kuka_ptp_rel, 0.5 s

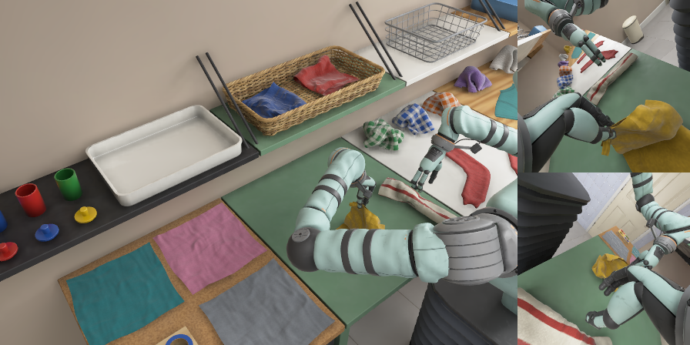R joints 32 44 -24 117 109 -100 -8, 392 -141 132, 0 0 -100, 1 100 0, 40, tips 12 13 104, 18 66 105, 3 66 105. L joints 60 43 -56 102 98 -76 2, 454 51 123, -2 9 -100, -14 99 9, 0, tips 12 -30 106, 19 -40 105, 3 -39 106. Torso joints 237. Base. Camera -146 796 1028, 64 -42 -65, -58 -81 -4

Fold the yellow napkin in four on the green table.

R: GRIP(39.9)
L: PTP_REL {A1 4.69, A2 -6.23, A3 -3.39, A4 -4.13, A5 -1.09, A6 -2.52, A7 4.45}
